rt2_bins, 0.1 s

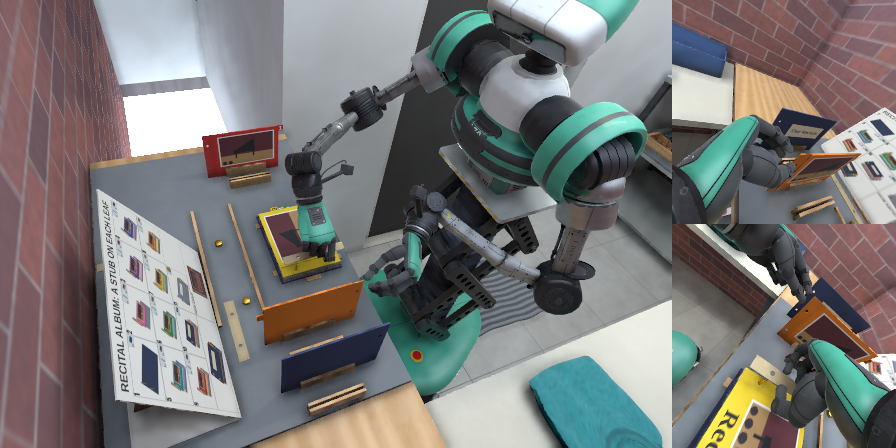R 476 33 83, 0 0 -100, -1 100 0, 9, tips 19 30 107, 19 63 108, 6 45 63, -10 43 56, -22 42 51. L 421 183 150, 91 0 -42, 0 -100 0, 13, tips 14 -33 124, 24 -60 125, 7 -60 125, -10 -40 66, -21 -39 59. Base. Camera 750 581 868, -33 -59 -74, -92 37 11

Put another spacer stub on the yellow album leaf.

0 128 128 122 128 128 128 255 128 128 128 128 128 128 128 128 128 128 128 128 128 128 128 128 128 128 128 128 128 222 128 128 128 128 128 128 128 128 128 128 128 128 128 128 128 128 128 128
